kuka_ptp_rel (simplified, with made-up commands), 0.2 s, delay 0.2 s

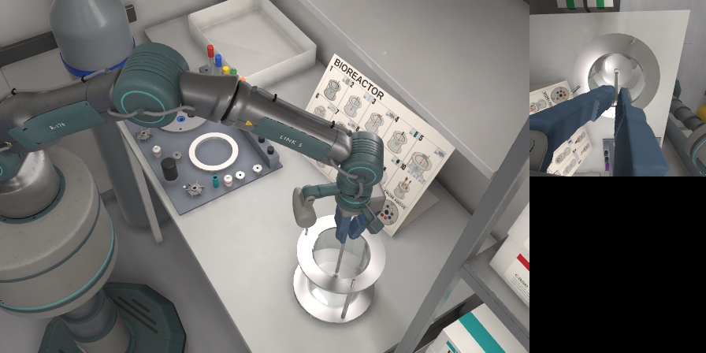R joints 65 55 60 -1 66 -111, 333 -649 249, -1 0 -100, -73 69 1, 7. Torso joints 344. Base. Camera -243 -837 1223, 50 34 -80, 56 -83 0

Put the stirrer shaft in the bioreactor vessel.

PTP_REL {A1 0.00, A2 0.08, A3 -0.12, A4 0.00, A5 0.06, A6 0.00}
GRIP(0.0)
